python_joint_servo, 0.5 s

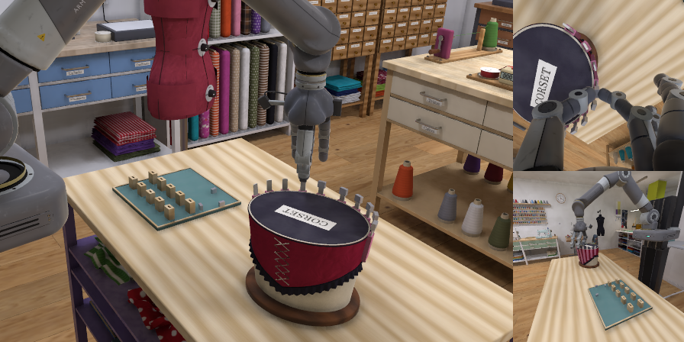R joints 19 37 6 89 -24 64 -64, 639 -167 1015, -2 -3 -100, 81 59 -3, 2, tips 0 -16 175, 30 94 176, 0 9 177, -30 95 176. Torso joints 820. Base. Camera -201 -898 1520, 63 65 -42, 73 -68 4
arm.servo_j([0.335, 0.645, 0.099, 1.559, -0.420, 1.115, -1.117])
arm.gripper.move(0.002)
arm.move_thumb(0.000, -0.016, 0.175)
arm.move_index(0.030, 0.094, 0.176)
arm.move_middle(0.000, 0.009, 0.177)
arm.move_ring(-0.030, 0.095, 0.176)
torso.move(0.820)
base.move(0.000, 0.000, 0.000)

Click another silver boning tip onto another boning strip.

arm.servo_j([0.347, 0.658, 0.104, 1.570, -0.403, 1.080, -1.115])
arm.gripper.move(0.000)
arm.move_thumb(0.000, 0.000, 0.168)
arm.move_middle(0.000, -0.015, 0.165)
